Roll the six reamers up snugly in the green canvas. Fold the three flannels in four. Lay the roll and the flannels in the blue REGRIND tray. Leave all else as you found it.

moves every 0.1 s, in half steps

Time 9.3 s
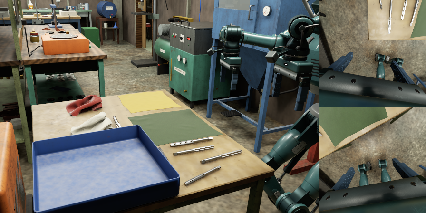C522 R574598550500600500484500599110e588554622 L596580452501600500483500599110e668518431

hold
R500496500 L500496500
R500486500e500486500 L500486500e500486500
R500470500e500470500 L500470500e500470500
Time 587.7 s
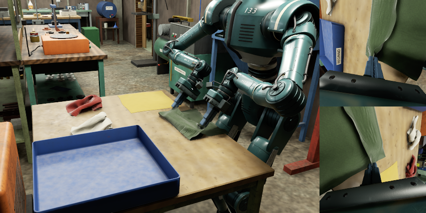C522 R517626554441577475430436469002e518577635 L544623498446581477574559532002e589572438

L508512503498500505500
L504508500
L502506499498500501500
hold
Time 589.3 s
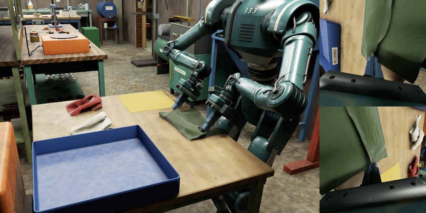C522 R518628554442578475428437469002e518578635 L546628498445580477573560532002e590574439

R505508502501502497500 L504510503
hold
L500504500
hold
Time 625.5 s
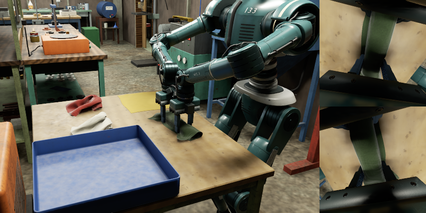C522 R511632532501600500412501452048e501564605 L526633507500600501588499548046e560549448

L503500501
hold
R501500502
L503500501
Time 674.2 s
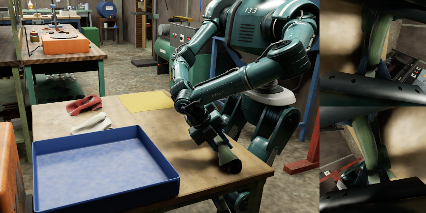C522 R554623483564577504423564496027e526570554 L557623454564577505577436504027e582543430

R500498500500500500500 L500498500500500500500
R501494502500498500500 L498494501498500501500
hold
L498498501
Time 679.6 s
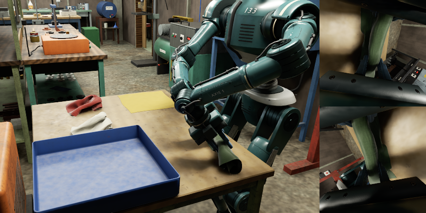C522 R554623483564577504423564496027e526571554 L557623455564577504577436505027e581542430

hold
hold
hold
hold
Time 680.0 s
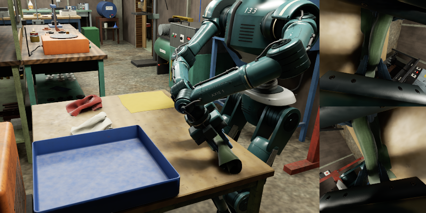C522 R554623483564577504423564496027e526571554 L557623455564577504577436505027e581542430

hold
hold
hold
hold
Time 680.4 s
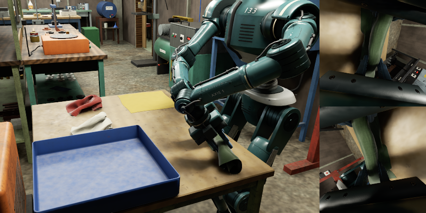C522 R554623483564577504423564496027e526571554 L557623455564577504577436505027e581542430

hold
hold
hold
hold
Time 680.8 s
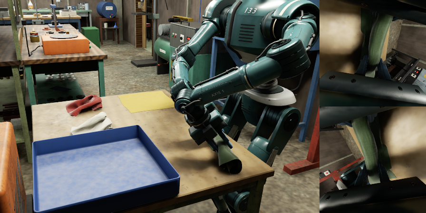C522 R554623483564577504423564496027e526571554 L557623455564577504577436505027e581542430

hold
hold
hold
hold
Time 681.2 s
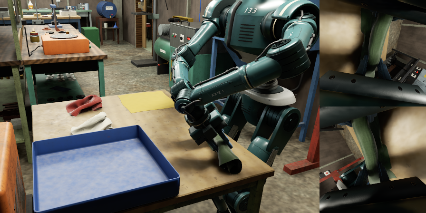C522 R554623483564577504423564496027e526571554 L557623455564577504577436505027e581542430

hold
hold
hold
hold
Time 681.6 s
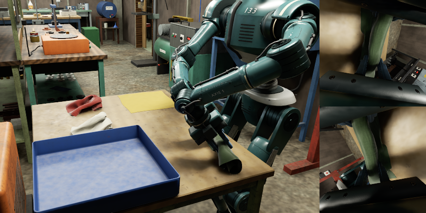C522 R554623483564577504423564496027e526571554 L557623455564577504577436505027e581542430

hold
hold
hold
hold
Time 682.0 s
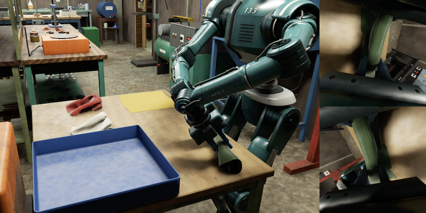C522 R554623483564577504423564496027e526571554 L557623455564577504577436505027e581542430

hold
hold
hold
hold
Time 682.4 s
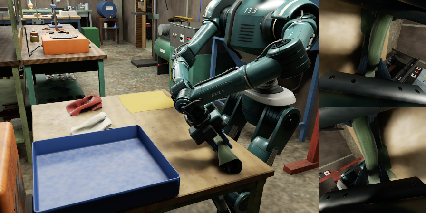C522 R554623483564577504423564496027e526571554 L557623455564577504577436505027e581542430

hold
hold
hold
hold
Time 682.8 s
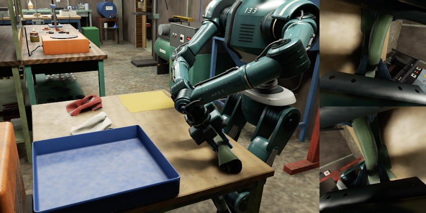C522 R554623483564577504423564496027e526571554 L557623455564577504577436505027e581542430

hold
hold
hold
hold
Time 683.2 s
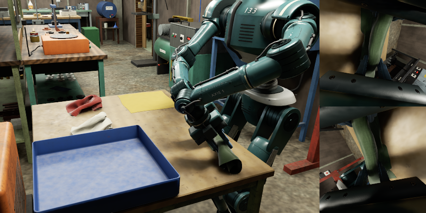C522 R554623483564577504423564496027e526571554 L557623455564577504577436505027e581542430

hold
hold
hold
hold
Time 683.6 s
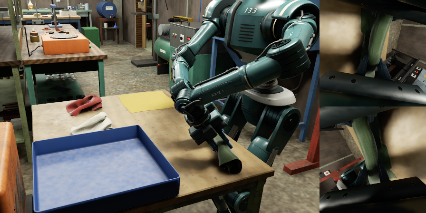C522 R554623483564577504423564496027e526571554 L557623455564577504577436505027e581542430

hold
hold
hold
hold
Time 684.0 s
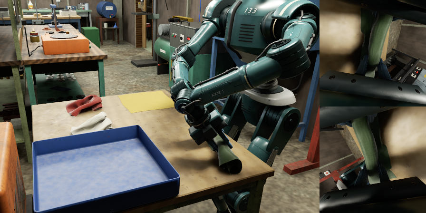C522 R554623483564577504423564496027e526571554 L557623455564577504577436505027e581542430

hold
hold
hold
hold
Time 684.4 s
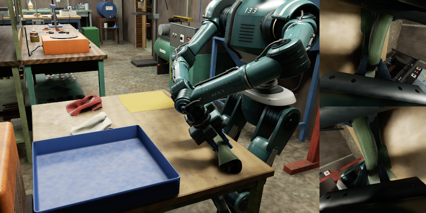C522 R554623483564577504423564496027e526571554 L557623455564577504577436505027e581542430

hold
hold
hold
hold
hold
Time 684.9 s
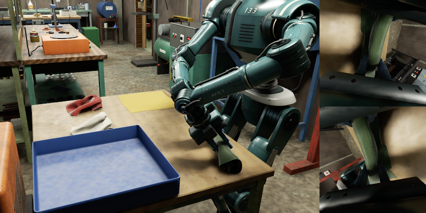C522 R554623483564577504423564496027e526571554 L557623455564577504577436505027e581542430

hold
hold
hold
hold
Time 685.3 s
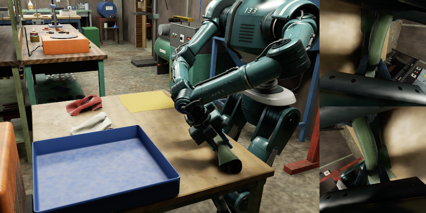C522 R554623483564577504423564496027e526571554 L557623455564577504577436505027e581542430

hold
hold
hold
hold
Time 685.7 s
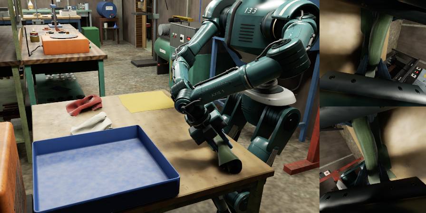C522 R554623483564577504423564496027e526571554 L557623455564577504577436505027e581542430

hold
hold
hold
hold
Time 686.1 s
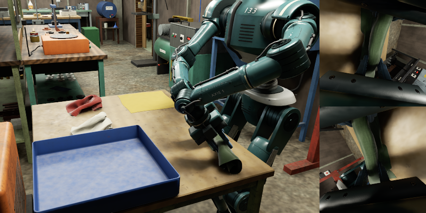C522 R554623483564577504423564496027e526571554 L557623455564577504577436505027e581542430

R502496504499498498500
L500496500
R504490504 L503490501
R510484506 L505484502
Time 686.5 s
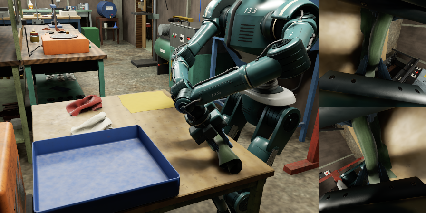C522 R554623483564577504423564496027e526571554 L557623455564577504577436505027e582542430

R513478507499496498500 L511480504
R516474510 L513476504
R521474510 L516476505
R524478512 L521478507
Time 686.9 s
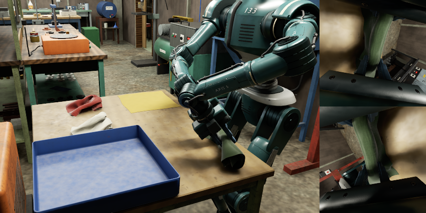C522 R557619484564577505423564495028e524571556 L560619456563577505577436505027e585540428

R527484513 L527484509
R530490514 L527490509498498501500
R532494515499498498500 L530496510
R535496516 L530498512
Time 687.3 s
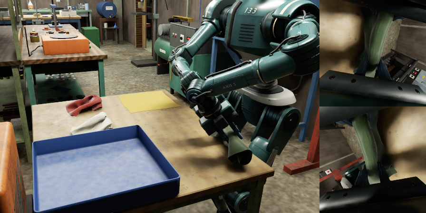C522 R562617486564577504423564495027e523573559 L565617458563577505577437505027e589539426

R536496518 L530498512
R533496517 L530498512
R533496517 L532498511
R535496516 L532498511
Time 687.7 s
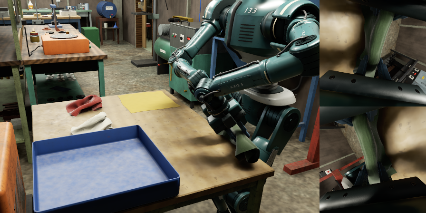C522 R569617490564577504423564495027e524576561 L573617462563577505577437505027e594539424

R535496516 L530498512
R536496518 L531500513
R535496516e500506509 L533500512
R535496516e500506509 L532498511
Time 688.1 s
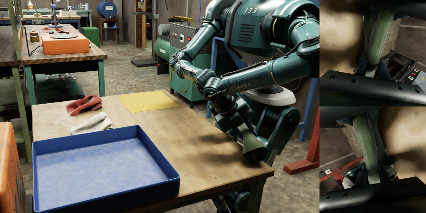C522 R576617493564577504423564495028e524578563 L579617465563577505577437505027e598540423

R533498517e502508508 L530500510
R532500515 L528502511
R529504512 L525508510
R523510511 L520512508
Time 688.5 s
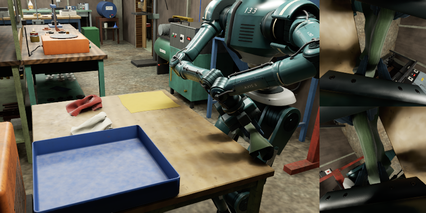C522 R582618495564577505423564495028e525580564 L586618467563577505577437505027e601540422

R518518509 L513520504
R513522507 L508524503
R509520504 L504522500
R506514504 L502518499
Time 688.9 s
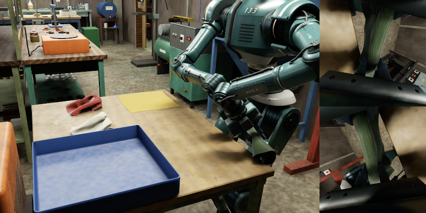C522 R585622496564577505423564495028e527582565 L588622468563577505577436505027e601542423

R504508503 L500512500
hold
hold
hold
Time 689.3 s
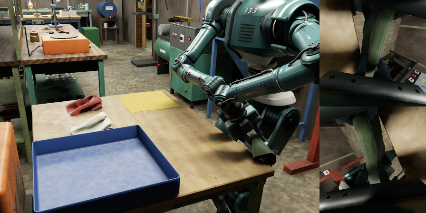C522 R585624497564577505423564495028e527582565 L588624468563577505577436505027e600543423

hold
hold
hold
hold
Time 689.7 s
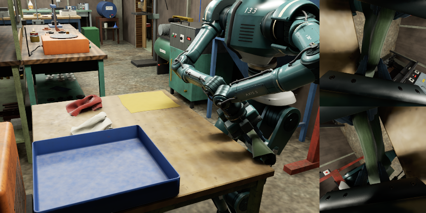C522 R585624497564577505423564495028e527582565 L588624468563577505577436505027e600543423

hold
hold
hold
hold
